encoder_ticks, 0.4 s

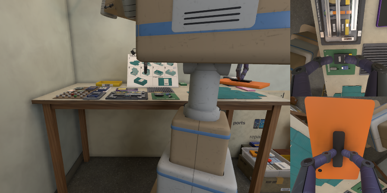R joints 111 19 -116 117 -64 9 36, 333 -166 939, 0 0 -100, -87 50 0, 10, tips 0 -13 144, 0 14 145. L joints 114 58 -118 137 -76 3 10, 271 336 939, 0 0 -100, 92 40 0, 23, tips 0 20 130, 0 -19 130. Torso joints 524. Base. Camera -551 -9 1029, 89 38 -25, 39 -92 1
3316,2260,728,3377,1315,2147,2455,10,0,-13,144,0,14,145,3346,2711,707,3606,1185,2076,2159,23,0,20,130,0,-19,130,524,0,0,2048

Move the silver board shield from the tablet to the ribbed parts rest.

3316,2260,728,3377,1315,2147,2455,0,0,23,119,0,-35,103,3289,2828,667,3511,1199,2006,1951,23,0,20,130,0,-19,130,524,0,0,2048
